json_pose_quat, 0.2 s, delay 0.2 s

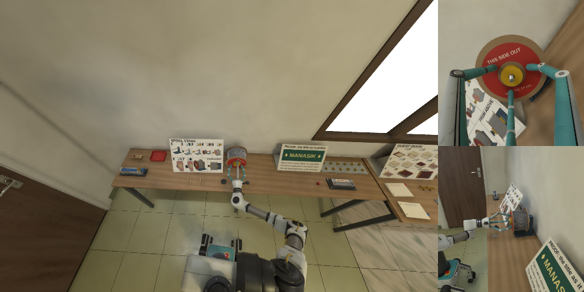R 668 -49 896, 100 9 -2, -2 0 -100, 77, tips 0 -43 200, 40 24 200, -39 23 200. Base. Camera 66 3 1906, 60 9 -79, 14 -99 0
{"arm": {"position": [0.668, -0.049, 0.896], "rotation": [0.517, -0.528, 0.483, -0.470], "gripper": 0.077, "thumb": [0.000, -0.043, 0.200], "index": [0.040, 0.024, 0.200], "middle": [-0.039, 0.023, 0.200]}, "base": [0.000, 0.000, 0.000]}

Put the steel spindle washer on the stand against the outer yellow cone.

{"arm": {"position": [0.622, -0.053, 0.897], "rotation": [0.516, -0.529, 0.484, -0.469], "gripper": 0.072, "thumb": [0.000, -0.043, 0.199], "index": [0.036, 0.020, 0.200], "middle": [-0.036, 0.021, 0.199]}}
